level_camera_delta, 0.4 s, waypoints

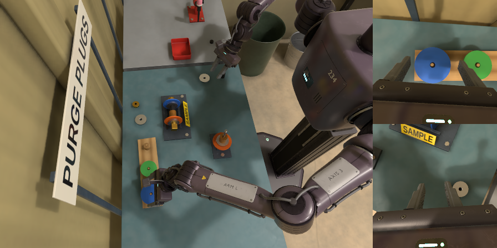R 148 879 711, -41 87 -28, -56 1 83, 38. L -124 951 191, -54 84 -5, -9 1 100, 95. Base. Camera 1819, 1 89 45, 100 -1 0

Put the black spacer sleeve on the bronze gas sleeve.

R553583583501508499500 L500500500500500500500 B500500500
